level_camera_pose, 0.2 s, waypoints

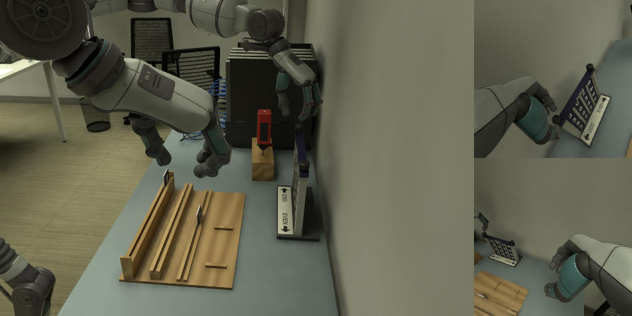R -77 248 467, -2 91 41, 99 6 -8, 34, tips 21 31 153, 30 85 155, 6 85 154. L 163 386 997, 1 100 1, -81 0 58, 34, tips 21 -31 153, 29 -85 155, 5 -85 155. Base. Camera 1433, 0 47 88, 100 0 0
R481562367498591541599506492034t500500500i500500500m500500500 L541597499501600501419500558034t500500500i500500500m500500500 B500500500

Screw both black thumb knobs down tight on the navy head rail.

R483562373496593537600506495034 L540597499501600501419500558034i500501500
